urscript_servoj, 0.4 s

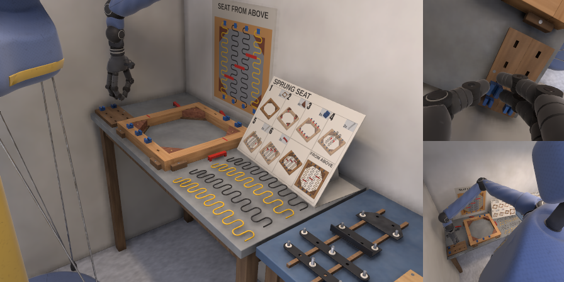R joints 85 9 -114 100 -66 -10 2, 629 107 99, 1 1 -100, -100 2 -1, 11, tips 0 -17 176, 15 13 176, -15 20 178. Torso joints 886. Base. Camera -541 -1128 696, 75 49 -45, 55 -84 0
servoj([1.4886, 0.1520, -1.9832, 1.7482, -1.1595, -0.1684, 0.0338])
rq_move(236)
set_thumb([0.000, -0.017, 0.176])
set_index([0.015, 0.013, 0.176])
set_middle([-0.015, 0.020, 0.178])
set_torso([0.886])
set_base([0.000, 0.000, 0.0000])

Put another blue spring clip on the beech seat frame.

servoj([1.5325, 0.3244, -2.0115, 1.7877, -1.1318, -0.1380, -0.1043])
rq_move(255)
set_thumb([0.000, -0.013, 0.174])
set_middle([-0.015, 0.011, 0.175])
set_torso([0.887])
set_base([0.000, 0.000, 0.0003])
